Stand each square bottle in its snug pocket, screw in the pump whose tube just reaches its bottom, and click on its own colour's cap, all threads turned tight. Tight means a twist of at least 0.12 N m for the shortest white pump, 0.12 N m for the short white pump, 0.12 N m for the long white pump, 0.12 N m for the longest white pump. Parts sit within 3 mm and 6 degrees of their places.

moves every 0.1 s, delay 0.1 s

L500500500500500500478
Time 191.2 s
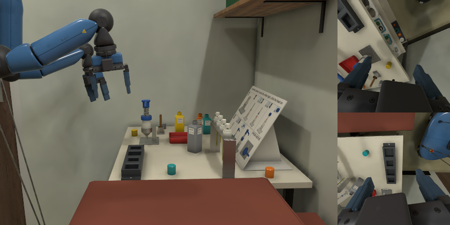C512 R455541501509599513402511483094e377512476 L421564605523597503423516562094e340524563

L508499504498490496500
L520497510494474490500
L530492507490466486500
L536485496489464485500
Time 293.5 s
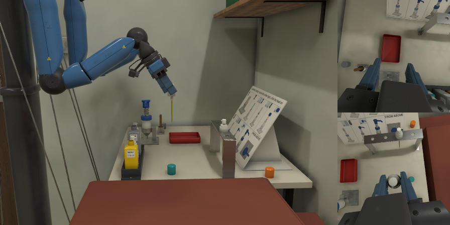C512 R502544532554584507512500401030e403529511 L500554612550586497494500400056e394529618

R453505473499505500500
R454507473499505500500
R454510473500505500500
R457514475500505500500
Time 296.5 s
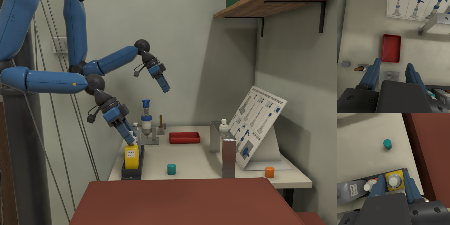C512 R468584512550587498497500400041e360520506 L499554612550586497494500400056e394529618

R499502500501500518500
R499502501501500519500
R499502500500500519500
R499502500500500519500
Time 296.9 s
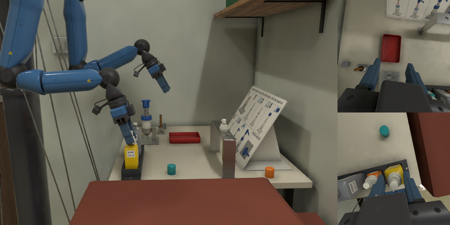C512 R468585512524597499497500400041e374525508 L500554612550586497494500400056e394529618

R498502500501500519500
R498502500500496518500
R499501500499479511500
R500500500499462504500
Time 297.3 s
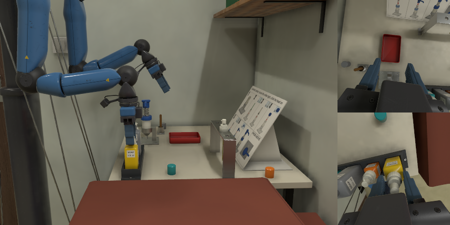C512 R467586513500600500511500401041e387528509 L500554612550586497494500400056e394529618

R500500500500454501500
R499499500500452500500
R499499500500452500500
R500500500500452500500
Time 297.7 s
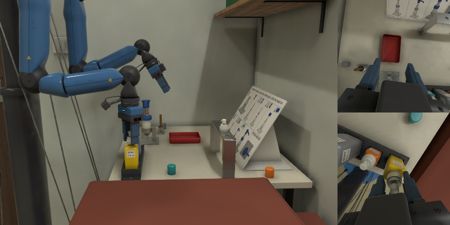C512 R467585513500600500574500433041e387528509 L499554612550586497494500400056e394529618

R501500500500453500500
R500500500500453500500
R500500500500452500500
R500500500500452500500
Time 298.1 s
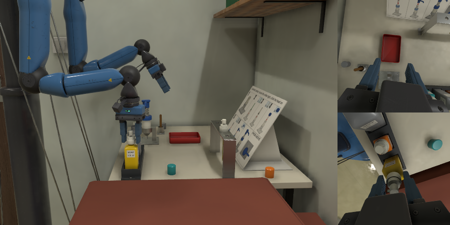C512 R467586513500600500600500492041e387528509 L500554612550586497494500400056e394529618

R500500500500452500500
R500500500500452500500
R500500500500453500500
R500499500500452500500
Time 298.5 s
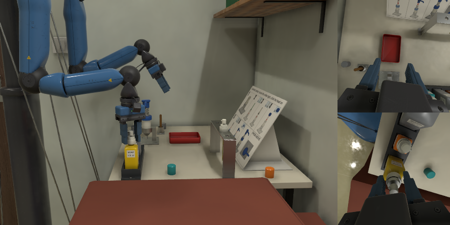C512 R467586513500600500579500561041e387528509 L499554612550586497494500400056e394529618

R500499500500452500500
R500500500500456500500
R499500500501473500500
R499500500501491500500
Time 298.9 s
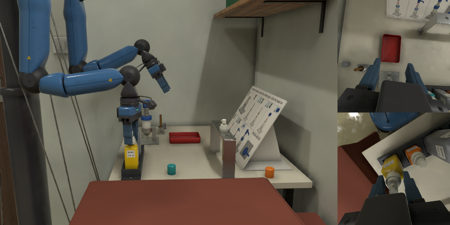C512 R467586513500600500521500598041e387528509 L500554612550586497494500400056e394529618

R500500500
hold
R500500500500500500483
hold
hold
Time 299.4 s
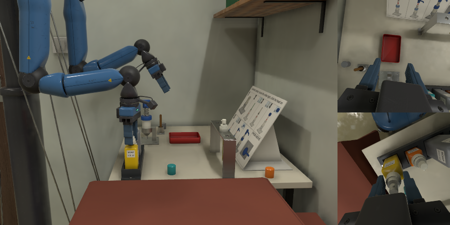C512 R467586513500600500520500598041e387528509 L500554612550586497494500400056e394529618

R500499500
hold
hold
R500500500500504500500
R500500500500523500500
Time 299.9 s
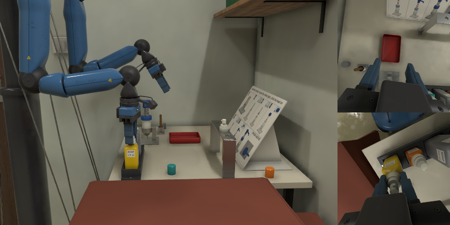C512 R467586513500600500521500598031e387528509 L500554612550586497494500400056e394529618

R500500500500543500500
R500500500500552500500
R500500500500554500500
R500500501500553500500
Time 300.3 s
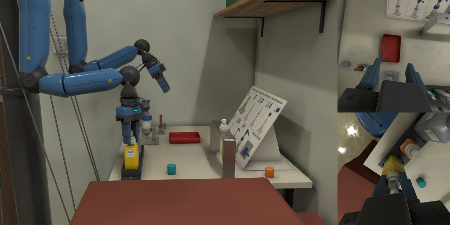C512 R467586512500600500576500565031e387528509 L500554612550586497494500400056e394529618

R500500501500553500500
R500500501500554500500
R499500500500554501500
R499500500501553501500
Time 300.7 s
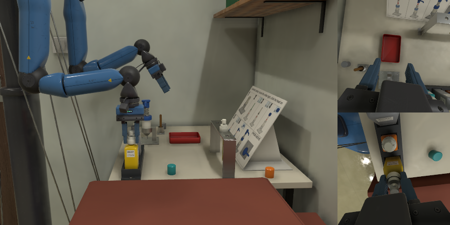C512 R467586512500600499600500498031e387528509 L500554612550586497494500400056e394529618

R499500500501553500500
R500500501500554500500
R500500501500554501500
R500500501501553500500
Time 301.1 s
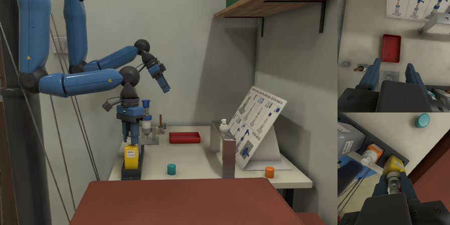C512 R467586512500600499566500425031e387528509 L500554612550586497494500400056e394529618

R500500501501553500500
R500500501501553500500
R500500501501554500500
R500500501502554500500
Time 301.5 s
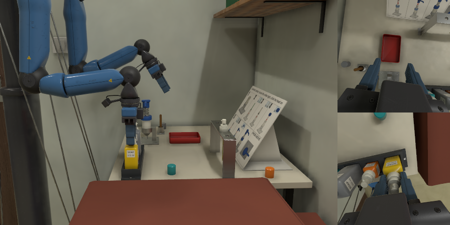C512 R467586512499600499480499402031e388528509 L500554612550586497494500400056e394529618

R500500501502553499500
R500500501501553499500
R500499501500554500500
R500499501501554500500
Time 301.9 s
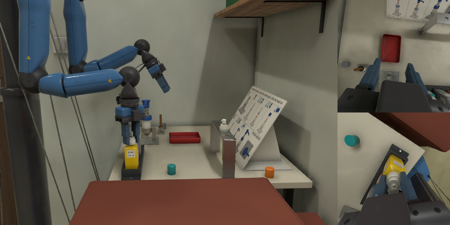C512 R467586512500600500414500449030e387528509 L500554612550586497494500400056e394529618

R500500500501553500500
R500500500500553500500
R500500501500554500500
R500500501500553500500
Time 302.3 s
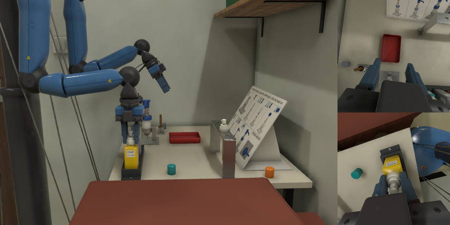C512 R467586513500600500404500529030e387528509 L500554612550586497494500400056e394529618

R500500500501553500500
R500500500501554500500
R500500501500550500511
R500499501500530500500
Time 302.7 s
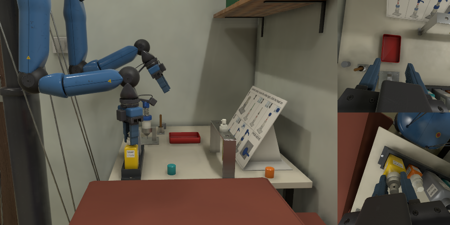C512 R467586512500600500456500590030e387528509 L500554612550586497494500400056e394529618

R500499501501510500500
hold
R499500500
hold
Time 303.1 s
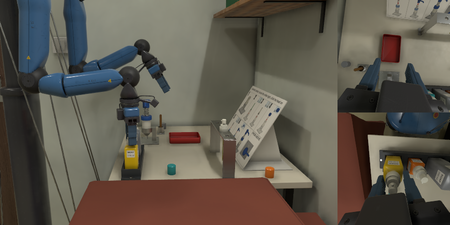C512 R467586513500600500472500596041e387528509 L500554612550586497494500400056e394529618

hold
hold
hold
R500500500500478500500
R500500500500455500500
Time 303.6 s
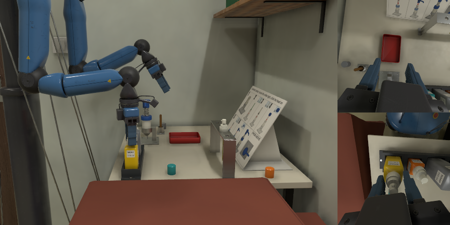C512 R467586513500600501467500595041e387528509 L500554612550586497494500400056e394529618

R500499500500448500500
R500499500500448500500
R500500500500447499500
R500500500500447499500
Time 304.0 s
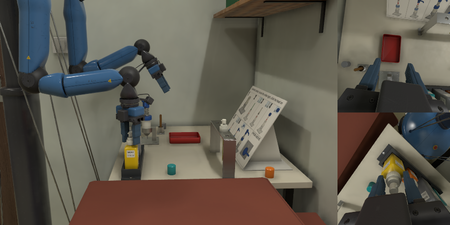C512 R467586513500600501414500552041e387528510 L500554612550586497494500400056e394529618

R500500500500448500500
R500500500500448500500
R500500500500448500500
R500500500500447500500
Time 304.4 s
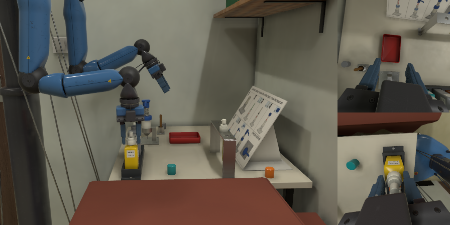C512 R467586513500600501407500464041e387528510 L500554612550586497494500400056e394529618

R500500500500447500500
R500499500500448500500
R500499500500448500500
R500500500500448500500
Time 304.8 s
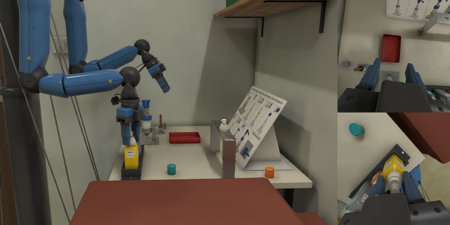C512 R467586513499600501462501407041e388528510 L500554612550586497494500400056e394529618

R499500500500447500500
R499500500500447499500
R500500500500448499500
R500500500500448500500
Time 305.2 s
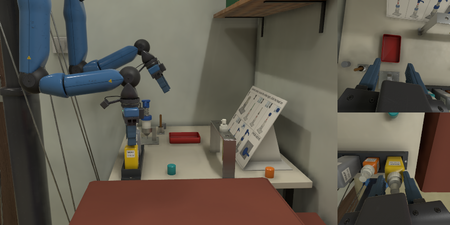C512 R467586513500600500542501409041e387528509 L500554612550586497494500400056e394529618

R500499500500448500500
R500499500500451500500
R500500500500470500500
R500500500500490500500
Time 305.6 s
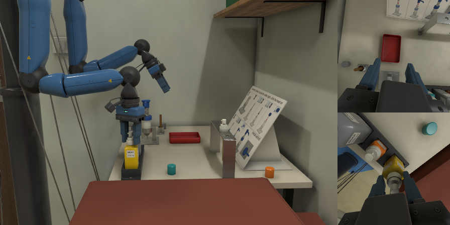C512 R467586513499600500592501461041e388528509 L500554612550586497494500400056e394529618

hold
R500500500500501500483
hold
R500500500500500500500
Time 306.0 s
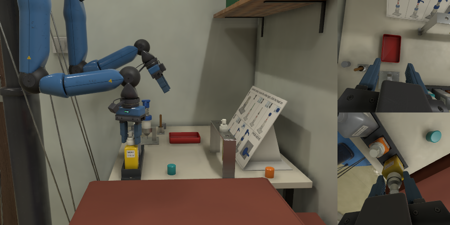C512 R467586513499600500593501464041e388528509 L500554612550586497494500400056e394529618

hold
hold
hold
R500500500500504500500
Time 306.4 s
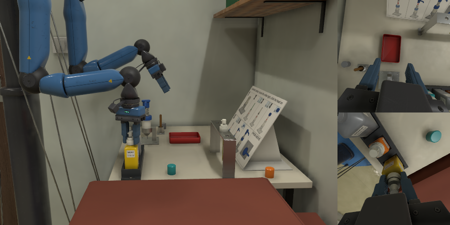C512 R467586513499600500593501464031e388528509 L500554612550586497494500400056e394529618

R500500500500522500493
R500500500500541500504
R500500500500549500500
R500500500500551500500
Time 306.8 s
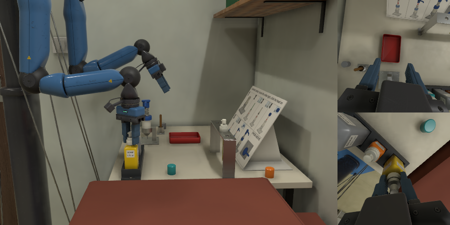C512 R467586513499600500570501429031e388528509 L500554612550586497494500400056e394529618

R499500500500551500500
R499500500500551500500
R499500501500551501500
R499500501501551501500
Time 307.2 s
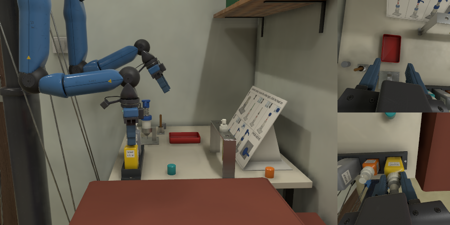C512 R467586512500600500508500400031e387528509 L500554612550586497494500400056e394529618

R500500500501552500500
R500500501501552500500
R500500501501551501500
R500500501501551500500
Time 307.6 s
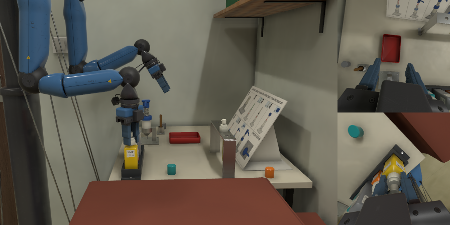C512 R467587512500600500427500431031e387528509 L500554612550586497494500400056e394529618

R500500501500551500500
R500500501500551500500
R500500500501551500500
R500500500501551500500
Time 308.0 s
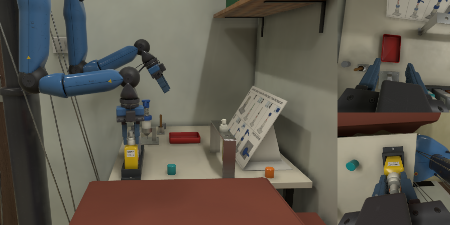C512 R467587512500600500400500494031e387528509 L500554612550586497494500400056e394529618

R500500501500551500500
R500500501500551500500
R500500501501551500500
R500500500501549500500
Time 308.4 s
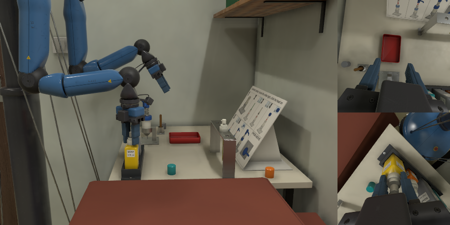C512 R467587512500600500432500573031e387528509 L500554612550586497494500400056e394529618

R500500500500536500500
R500500500500521500500
R500500500500510500500
hold
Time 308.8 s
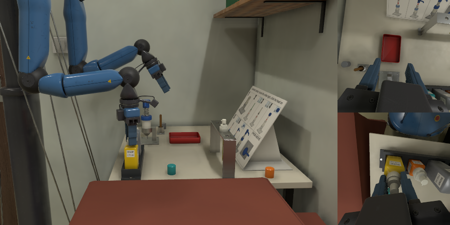C512 R467587513501600500470500595031e387528509 L500554612550586497494500400056e394529618

R499500500500502501500
hold
hold
R499500500501501500510
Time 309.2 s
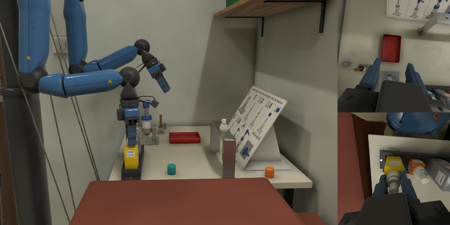C512 R467587512500600500471500596030e387528509 L500554612550586497494500400056e394529618

hold
hold
R500500501
hold
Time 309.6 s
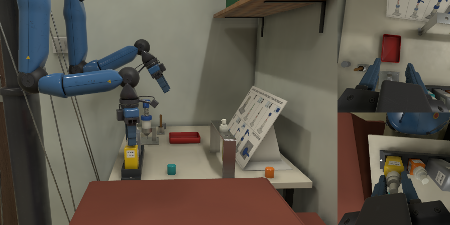C512 R467587513500600501472500596040e387528509 L500554612550586497494500400056e394529618

hold
R500497500
R500484500
R501469500499497499500
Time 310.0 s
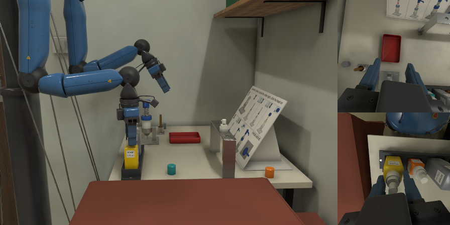C512 R467585513500600501472499596040e387528510 L500554612550586497494500400056e394529618

R509459501499479493500
R519455503499461488511
R531462506497453486500
R544473509495452484500
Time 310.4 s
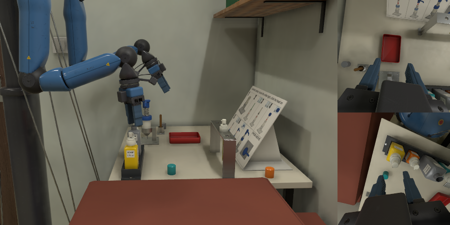C512 R473567514513599502437507577041e387528509 L499554612550586497494500400056e394529618

R553483510492453483500
R555491511489454483500
R555495511486454483500
R555496511483455483500
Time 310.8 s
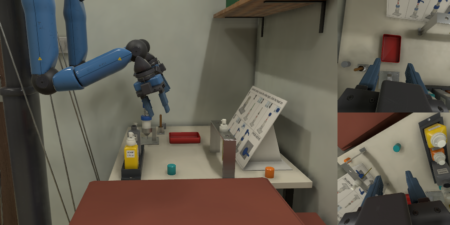C512 R499561519538592506407537504052e401529510 L500554612550586497494500400056e394529618

R554497511481457485500
R554499511480457488500
R553501511478457492500
R552503511476458495500
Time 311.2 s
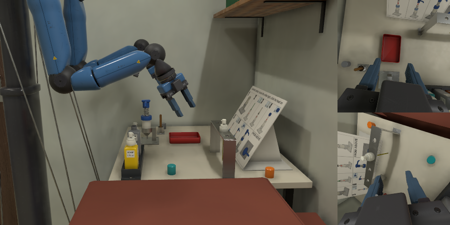C512 R523560524549587508436542436052e417528512 L499554612550586497494500400056e394529618

R551505511476458496500
R547507510476458496500
R537508507476458496500
R525507505478461497500
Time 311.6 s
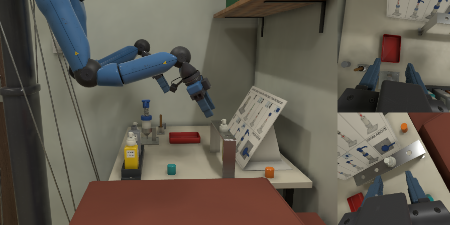C512 R544563528549587507493512401052e436522514 L500554612550586497494500400056e394529618

R513504503486476498500
hold
hold
hold
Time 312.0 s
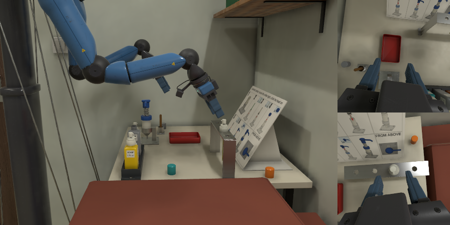C512 R547564528549587507514500401051e439521515 L500554612550586497494500400056e394529618

R504510501
R509521502
R511523502500500499500
R511520502500500499492
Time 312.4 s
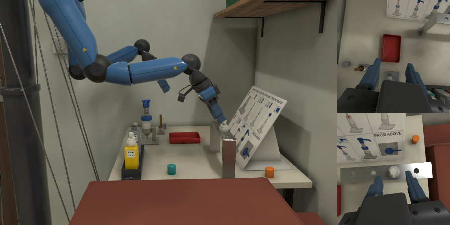C512 R550571529549587507514500401051e442520515 L500554612550586497494500400056e394529618

R510517501
R508515501
R505508501
hold
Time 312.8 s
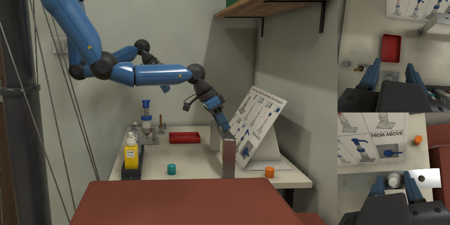C512 R554578530550587507514500401043e446518516 L500554612550586497494500400056e394529618

hold
R499500500500500500480
hold
hold
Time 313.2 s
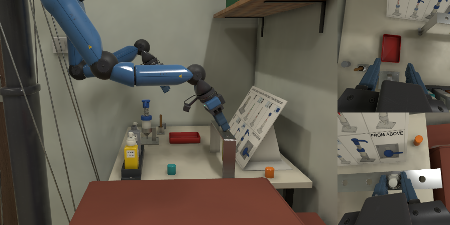C512 R554578530550586507514500401031e446517516 L500554612550586497494500400056e394529618

hold
R500498500
R500488500
R500475500
R500466500
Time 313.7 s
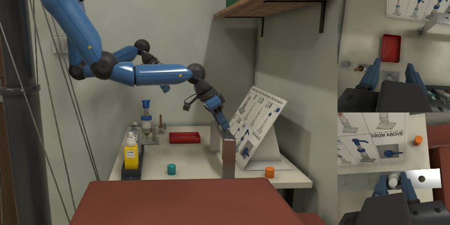C512 R554574530550586507514500401030e445518516 L500554612550586497494500400056e394529618

R500461500
R500458500
R500458500
R500460500
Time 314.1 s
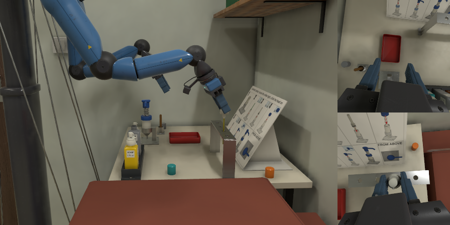C512 R554556530550586507514500401030e446517516 L500554612550586497494500400056e394529618

R501464500
R500479500
hold
R500499500
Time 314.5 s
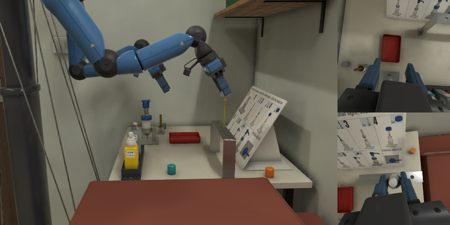C512 R554544530550587507514500401030e449516516 L500554612550586497494500400056e394529618

hold
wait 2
R484497503500498500500
R467494507500495500500
R455493509500494500500
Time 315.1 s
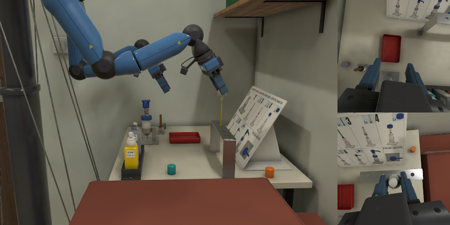C512 R547543531550586509518500402030e443519516 L500554612550586497494500400056e394529618

R450492510500494500500
R448493511500494500500
R448495511500494501500
R448497511500494501500
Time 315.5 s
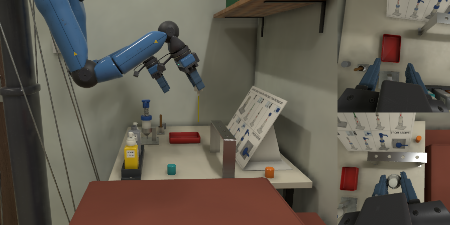C512 R524540536549586513526500404030e426526515 L499554612550586497494500400056e394529618

R448498511500494501500
R448499511500495501500
R447500511501495500500
R447501511501494500500
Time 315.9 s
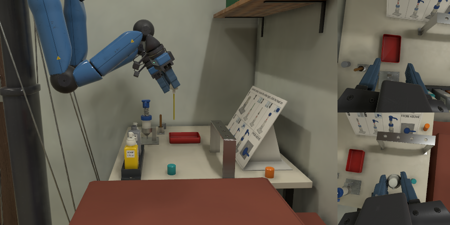C512 R501539541548586517534500406030e407529512 L500554612550586497494500400056e395529618

R447502511500494501500
R447502511500494501500
R449504510500494500500
R454510509500494500500
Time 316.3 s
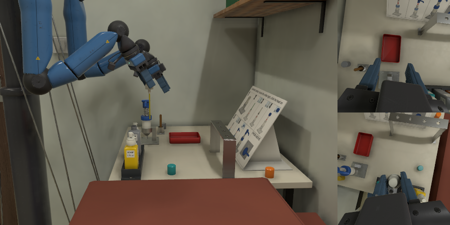C512 R478540545546586521542500409030e388528504 L500554612550586497494500400056e394529618

R462517508501494501500
R478525505
R493531501500499500500
R500533500
